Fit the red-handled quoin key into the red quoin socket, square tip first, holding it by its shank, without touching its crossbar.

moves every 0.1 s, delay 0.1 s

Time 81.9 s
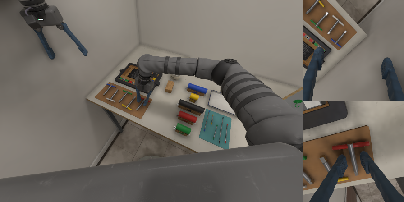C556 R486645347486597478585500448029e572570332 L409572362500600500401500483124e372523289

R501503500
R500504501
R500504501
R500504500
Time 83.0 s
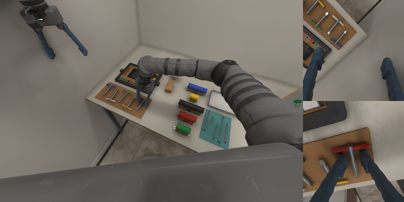C556 R486647347486597478585500448029e572571332 L409572362500600500401500483124e372523289

hold
hold
R500501500500500500491
R500501500500500500480
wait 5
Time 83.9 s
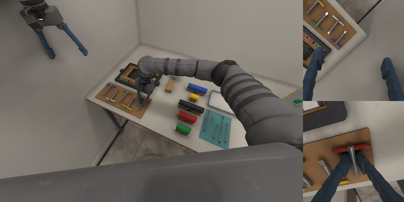C556 R486647347486597478585500448012e572571332 L409572362500600500401500483124e372523289

R500501500500500500497
hold
hold
R499490504502498499500
R497479508506496497500
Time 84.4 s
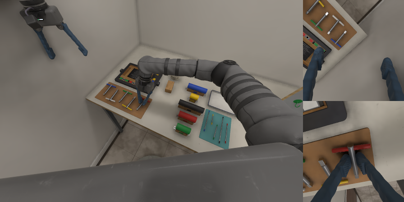C556 R486647347487597478585500448012e572571332 L409572362500600500401500483124e372523289

R495468515513490493500
R494465520520484490500
R492464525526479488500
R490465530530477488500
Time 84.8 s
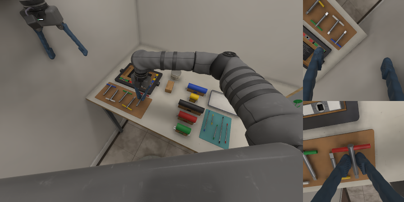C556 R485638352496600492591501459012e568564334 L409572362500600500401500483124e372523289

R488466534532476490500
R486468537534476492500
R485471539534476495500
R484473539535476497500
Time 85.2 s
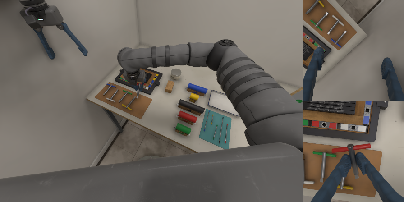C556 R481627363504596528599500485012e561555336 L409572362500600500401500483124e373523289

R483477540535476500500
R483480539535476502500
R483484537534476504500
R483487534534476507500
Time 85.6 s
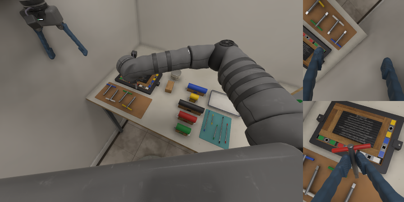C556 R475620376492578563599500512012e562555336 L409572362500600500401500483124e372523289

R485491530533476509500
R486494525531477510500
R489498519528478511500
R491501513524480511500
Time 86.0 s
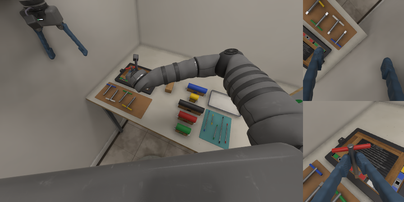C556 R470617386468549581593500537012e571562335 L409572362500600500401500483124e372523289

R494504509518484509500
R496505505513488507500
R498505503
hold
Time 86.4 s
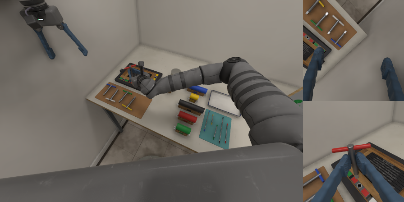C556 R468617389450529582585499552012e578568332 L409572362500600500401500483124e372523289

hold
hold
hold
R501507500501501500500
R501514499501503500500
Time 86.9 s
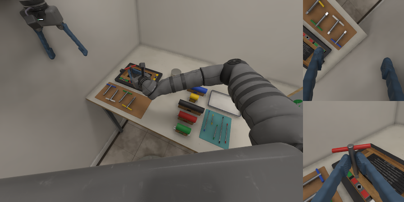C556 R468618390449527581584500554012e579569331 L409572362500600500401500483124e372523289

R501518498
R501517499
R501512499
hold
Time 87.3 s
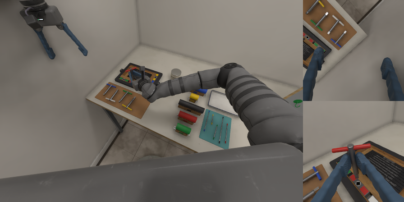C556 R468623389451526583586499551012e578574330 L409572362500600500401500483124e372523289

hold
hold
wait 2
R499502500
R499504500e496500501
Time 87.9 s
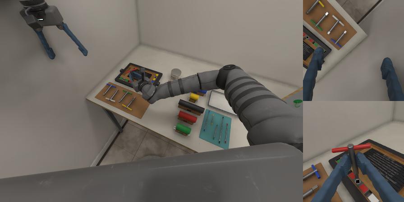C556 R468624389451526583586499551012e577575330 L409572362500600500401500483124e372523289

R499506500
R499506500
R500507500
R500507499
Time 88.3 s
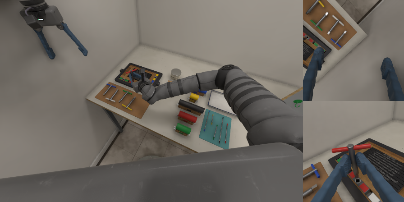C556 R468626389451526583586499551012e576575330 L409572362500600500401500483124e372523289

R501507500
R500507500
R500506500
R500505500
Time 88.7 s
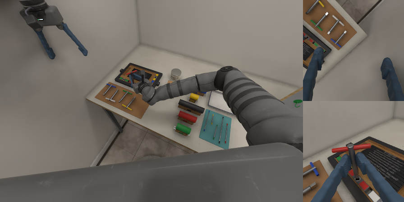C556 R468628389451526583586499551012e576576330 L409572362500600500401500483124e372523289

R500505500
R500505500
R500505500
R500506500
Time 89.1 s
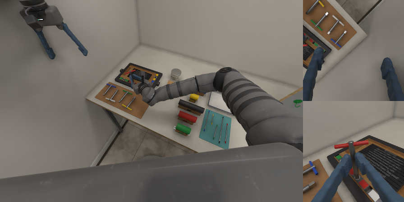C556 R468630389451526583586499551008e576577329 L409572362500600500401500483124e372523289

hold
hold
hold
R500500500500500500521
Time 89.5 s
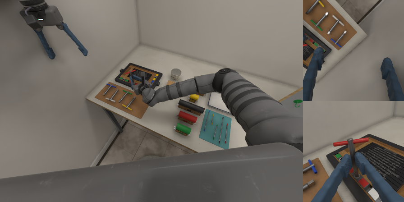C556 R468631389451526583586499551008e575578329 L409572362500600500401500483124e372523289

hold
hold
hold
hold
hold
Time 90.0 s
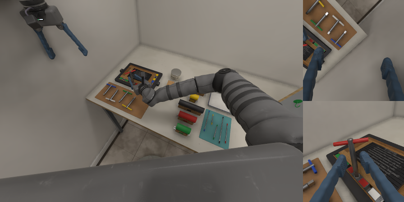C556 R468631389451526583586499551029e575578329 L409572362500600500401500483124e372523289

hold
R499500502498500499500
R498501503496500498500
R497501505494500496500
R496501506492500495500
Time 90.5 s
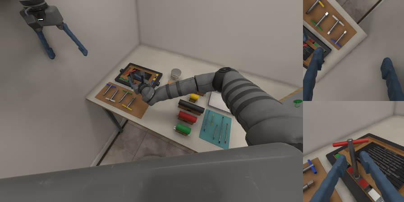C556 R468632390451529582586499551029e575577330 L409572362500600500401500483124e372523289

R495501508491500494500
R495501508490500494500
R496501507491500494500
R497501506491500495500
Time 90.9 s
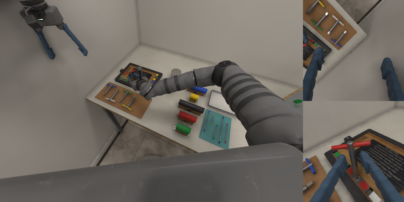C556 R466632392453539579586499551029e572572332 L409572362500600500401500483124e372523289

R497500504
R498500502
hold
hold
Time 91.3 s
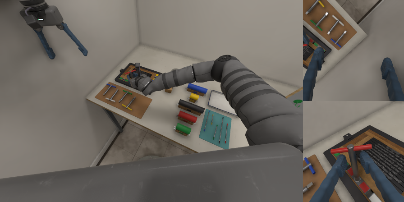C556 R465632394455546576586499552029e570567334 L409572362500600500401500483124e372523289

hold
R500500500500500500480
hold
hold
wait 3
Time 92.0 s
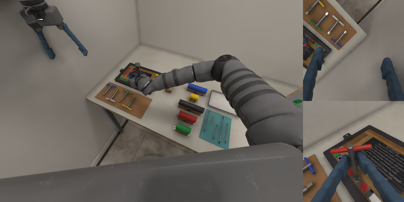C556 R465632394455546576586499552012e570567334 L409572362500600500401500483124e372523289

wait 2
R500500500501500500500
R501499499503500502500
R502499497506500504500
R503499496508501505500
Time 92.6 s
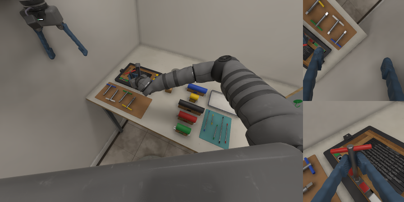C556 R466632393454544577586499552012e570567333 L409572362500600500401500483124e372523289

R503498495510500506500
R503498495510500506500
R503499495510500506500
R502500496508500505500
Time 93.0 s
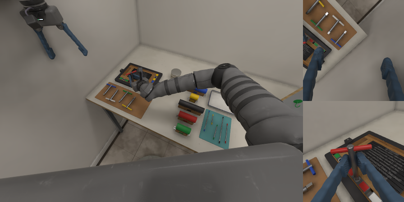C556 R467632392452533581586499551011e573574331 L409572362500600500401500483124e372523289

R502501497506500504500
R501502498
R500504499502500501500
R500504499
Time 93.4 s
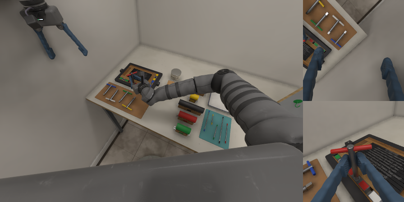C556 R467632391451526583586499551011e574579329 L409572362500600500401500483124e372523289

R500505499
R500504500
R500504500
R500503500
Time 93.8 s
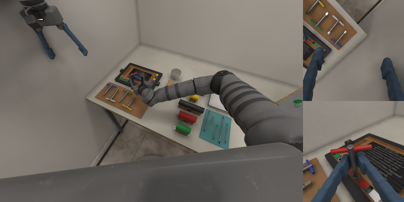C556 R467634391451525583586499551011e574581328 L409572362500600500401500483124e372523289

R500503500
hold
hold
R500500500500500500500
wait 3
R500500500500500500520
hold
hold
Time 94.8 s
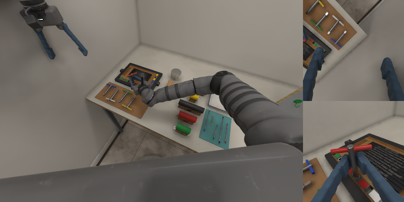C556 R467634391451525583586499551011e574581328 L409572362500600500401500483124e372523289

hold
R500500500500500500531
R504499494
R510497483499500500540
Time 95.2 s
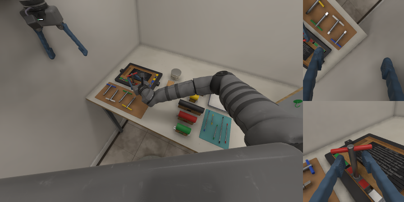C556 R467634391451525583586499551047e574581328 L409572362500600500401500483124e372523289

R517493473499500500531
R520486465500500500540
R522479464500500500530
R521472466e528492495
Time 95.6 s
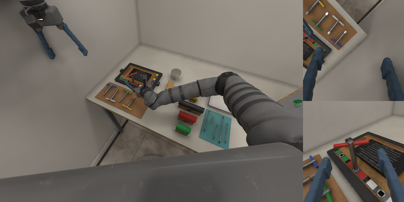C556 R471632384451526583586499551110e580581327 L409572362500600500401500483124e372523289

R517469472e523489498
R512469480
R507476487
hold
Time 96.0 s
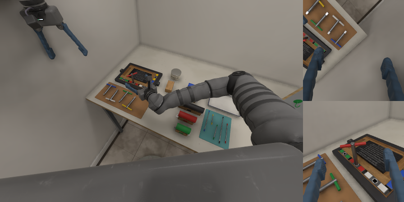C556 R477622374451526583586499551124e588578326 L409572362500600500401500483124e372523289

hold
R500498500
hold
hold
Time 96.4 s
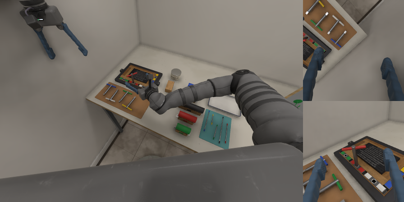C556 R478619372451526583586499551124e590577326 L409572362500600500401500483124e372523289

hold
hold
hold
hold
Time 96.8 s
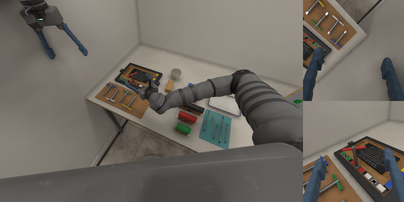C556 R478619372451525583586499551124e590577326 L409572362500600500401500483124e372523289

hold
hold
hold
hold
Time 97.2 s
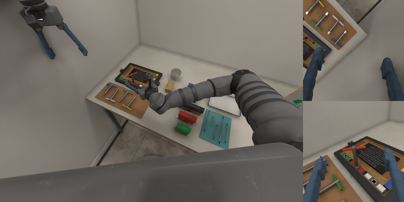C556 R478619372451525583586499551124e590577326 L409572362500600500401500483124e372523289

done
